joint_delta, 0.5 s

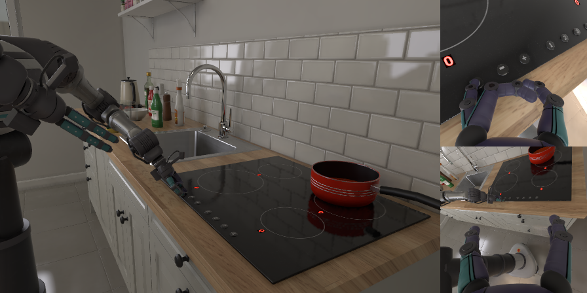R joints 143 49 29 130 7 -16 21, 297 -67 1192, 20 82 -54, 86 -41 -30, 83, tips 0 -50 96, 8 49 97, -8 49 97. L joints 156 120 -12 117 17 42 -29, 291 300 937, 64 0 -77, 18 -97 15, 23, tips 0 16 92, 8 14 64, -8 -49 97. Torso joints 491. Camera 589 -445 1286, -24 93 -26, 97 26 1

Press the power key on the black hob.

R498497503499501501501500 L510510489483496491494500t500500500i500500500m500500500
